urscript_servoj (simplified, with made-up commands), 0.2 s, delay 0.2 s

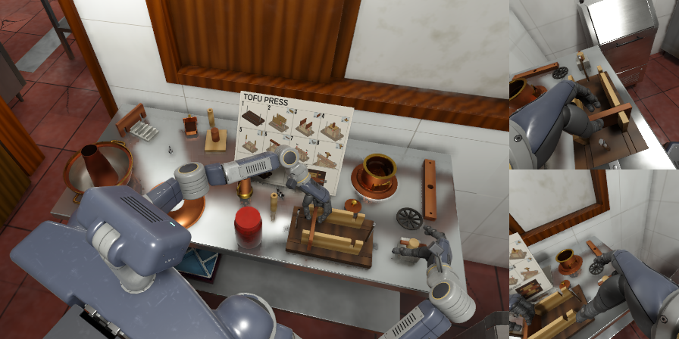R joints 75 64 -40 78 82 -77 28, 538 -456 267, 35 68 -64, 89 -45 0, 96, tips 15 -12 123, 23 106 124, 6 106 125, -10 40 69, -21 38 67. L joints -11 78 -67 30 103 -68 -29, 553 -172 115, -36 -16 -92, -37 93 -1, 21, tips 15 -29 125, 23 -65 126, 6 -65 125, -10 -40 66, -22 -39 59. Torso joints 624. Base. Camera -71 -349 1179, 51 34 -79, 53 -85 -2
right: servoj([1.3111, 1.1113, -0.7061, 1.3575, 1.4317, -1.3473, 0.4895])
right: rq_move(0)
right: set_thumb([0.015, -0.012, 0.123])
right: set_index([0.023, 0.106, 0.124])
right: set_middle([0.006, 0.106, 0.125])
right: set_ring([-0.010, 0.040, 0.069])
right: set_little([-0.021, 0.038, 0.067])
left: servoj([-0.1868, 1.3700, -1.1769, 0.5281, 1.7961, -1.1945, -0.5095])
left: rq_move(199)
left: set_thumb([0.015, -0.029, 0.125])
left: set_index([0.023, -0.065, 0.126])
left: set_middle([0.006, -0.065, 0.125])
left: set_ring([-0.010, -0.040, 0.066])
left: set_little([-0.022, -0.039, 0.059])
set_torso([0.624])
set_base([0.000, 0.000, 0.0000])

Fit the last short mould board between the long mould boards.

right: set_middle([0.005, 0.106, 0.125])
right: set_ring([-0.010, 0.041, 0.067])
right: set_little([-0.020, 0.038, 0.061])
left: servoj([-0.1820, 1.3871, -1.1712, 0.5400, 1.7926, -1.2092, -0.4906])
left: rq_move(198)
left: set_index([0.023, -0.066, 0.126])
left: set_middle([0.006, -0.066, 0.125])
left: set_little([-0.021, -0.039, 0.059])
set_base([0.000, 0.000, -0.0003])
